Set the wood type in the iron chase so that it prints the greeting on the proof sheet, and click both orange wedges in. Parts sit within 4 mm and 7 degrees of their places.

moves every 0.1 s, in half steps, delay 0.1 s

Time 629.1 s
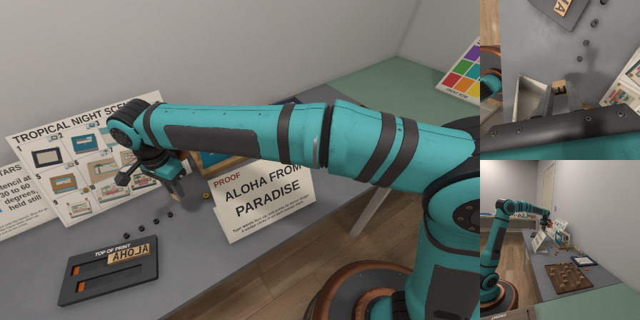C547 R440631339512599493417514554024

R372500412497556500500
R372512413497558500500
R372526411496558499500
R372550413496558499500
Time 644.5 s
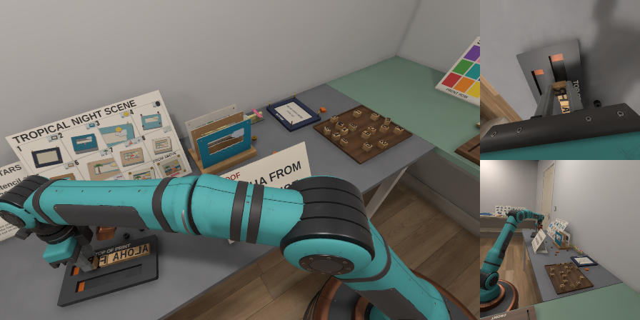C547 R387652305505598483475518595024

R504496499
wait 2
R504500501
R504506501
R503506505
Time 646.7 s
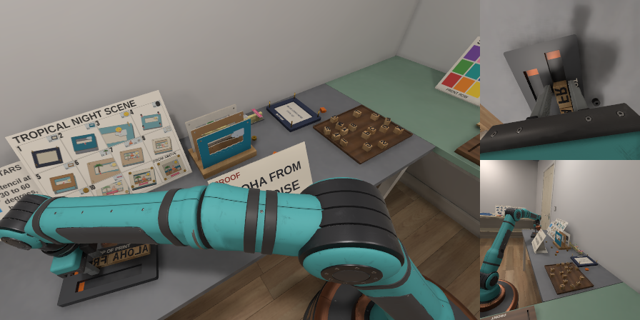C547 R389655305500600500475500597033

R570404551500496500500
R601412574500494500500
R619426588500492500500
R628444594500492500500
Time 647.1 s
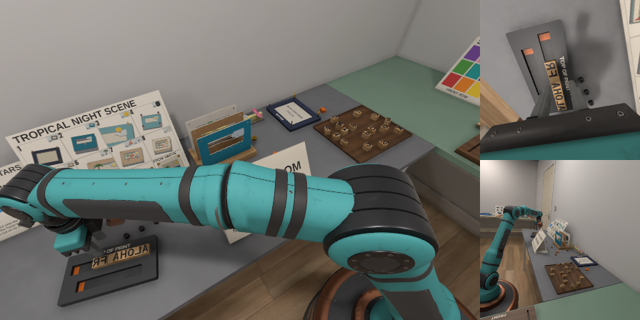C547 R399639313500600500473500596033

R628458596500492500500
R630474594501492498500
R630486594501492498500
R632494592501492498500
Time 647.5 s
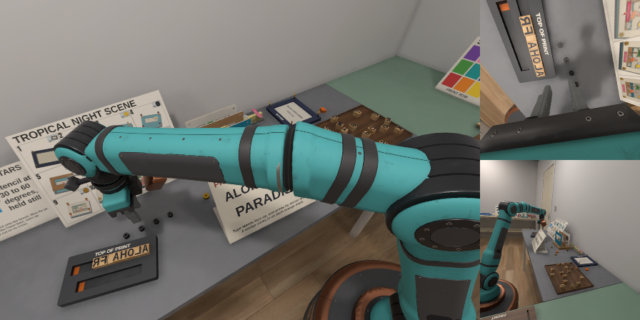C547 R421631330499600499468500595033

R633498593500492500500
R633498591502492501500
R633498589503492499500
R634496586503492499500
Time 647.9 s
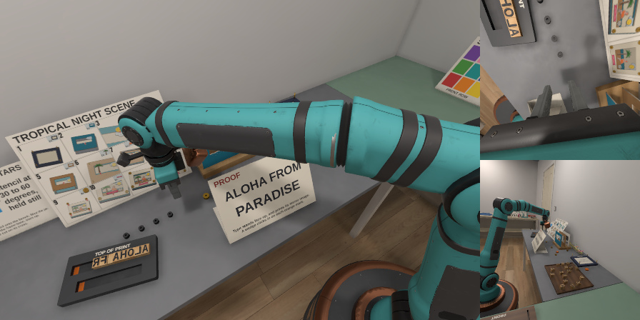C547 R444631346499600499463501593033

R636496585501492498500
R636496583500492500500
R637498581501492498500
R638498579503494499500
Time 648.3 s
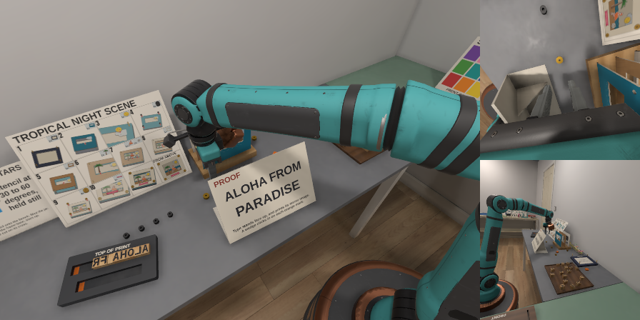C547 R468631362500600499459501591033

R639498580503494499500
R641496576503492499500
R641496575501492498500
R643496572501492498500
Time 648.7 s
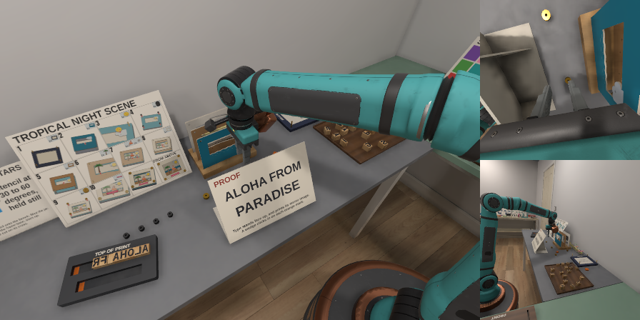C547 R492631376499600500455500589033

R644498571501492498500
R645498568501492498500
R644498566501492498500
R646498563501492498500
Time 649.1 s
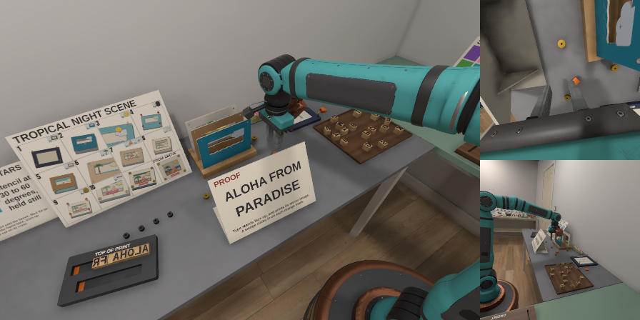C547 R518631388500600499450500587033

R647498561501492498500
R649498559501492498500
R649496559501492498500
R649498557501492498500
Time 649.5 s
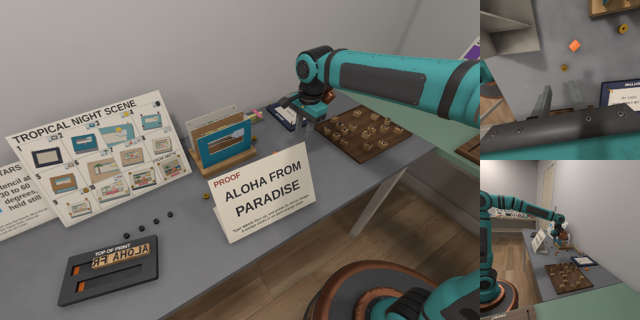C547 R543631399499600499446500584033

R650498555501492498500
R650498553501492498500
R652498551501492498500
R653498550501492498500
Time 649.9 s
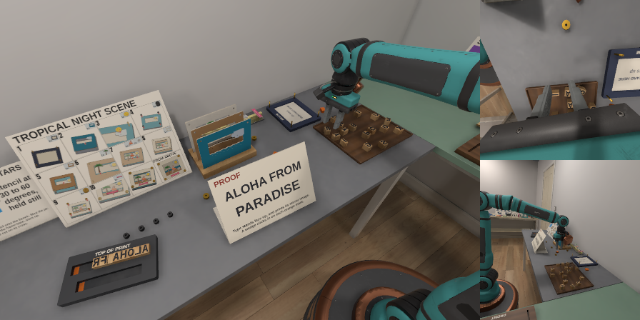C547 R570631409499600499442500581033

R654498550501492498500
R653506549501492498500
R653518547501492498500
R652542546501492498500
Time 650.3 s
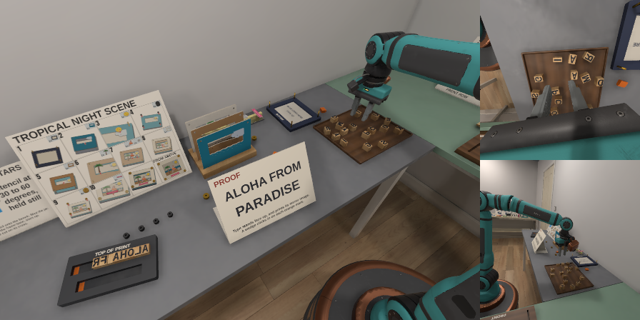C547 R597631418499600500438500578033

R651562545500492497500
R632574538500494497500
R605578531500496497500
R564564518503496497500
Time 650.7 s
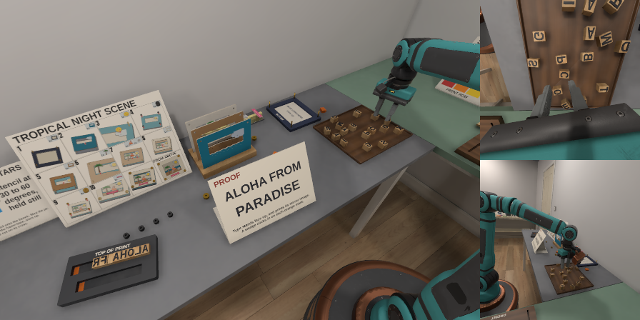C547 R623641426499600499434500575033

R532550509
R509526502
hold
hold
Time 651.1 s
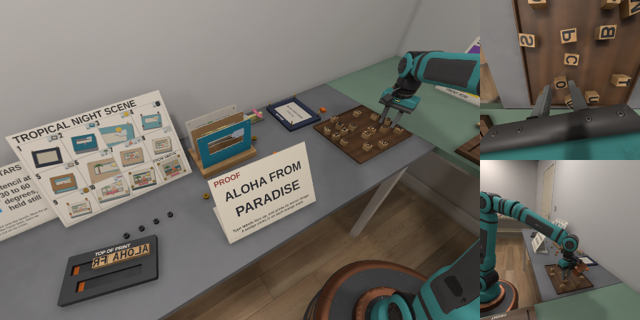C547 R631651428500600500433500574033

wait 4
R499498499
hold
hold
hold
R500510497
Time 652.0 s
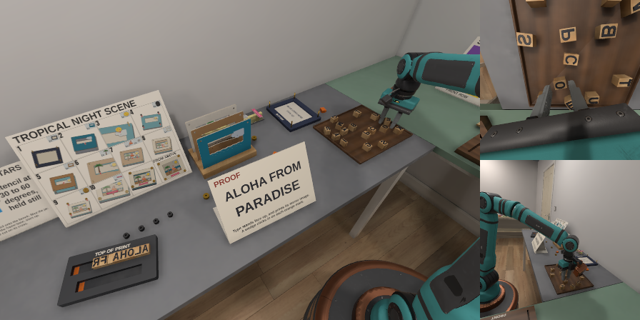C547 R631651428500600500433500574033

R500524497
R499530499
R499524499
hold
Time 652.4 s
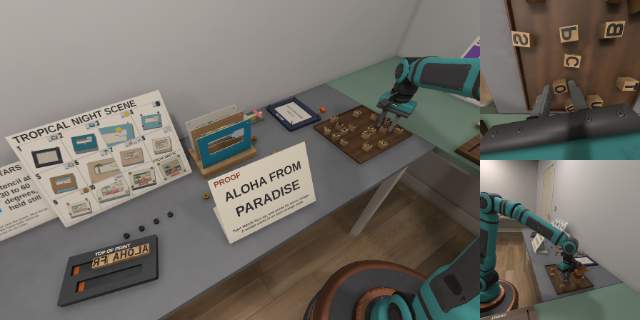C547 R631656429500600500433500574033

R500502497
hold
R500498497500500500467
hold
hold
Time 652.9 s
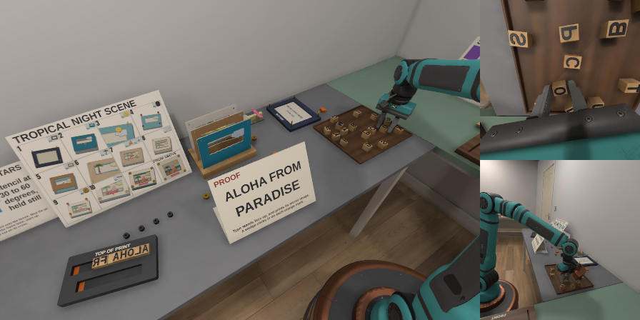C547 R631657429500600500433500574025

hold
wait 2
R491468495
R478440491
R444422482500502500500
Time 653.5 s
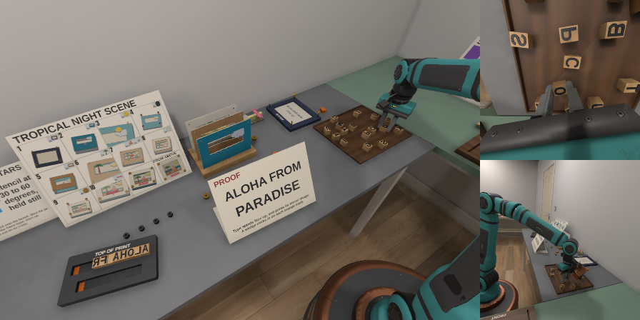C547 R631655428500600500433500574024

R411430471499504499500
R373452462499506499500
R355468455498508499500
R346486451497508500500
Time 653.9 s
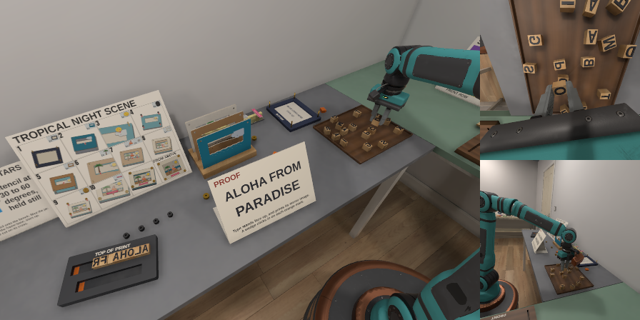C547 R614644424501600500435501576024

R344494449497508500500
R345498450497508500500
R344498449497508500500
R344498446497508500500
